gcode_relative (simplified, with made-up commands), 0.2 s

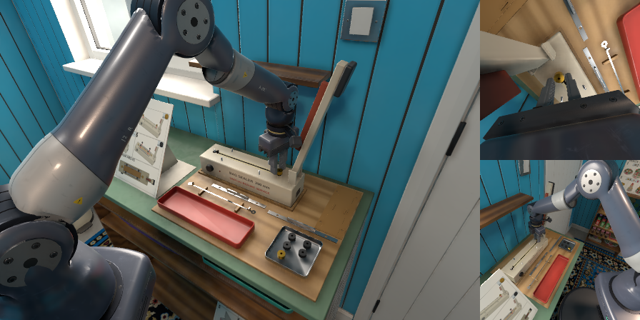R 469 -388 104, 0 0 -100, -62 78 0, 24. Base. Camera -168 -311 600, 81 4 -59, 1 -100 -6

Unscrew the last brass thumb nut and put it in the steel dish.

G91 G1 X1.4 Y-2.0 Z0.3 A0.1 B0.1 C-23.6 S24.0
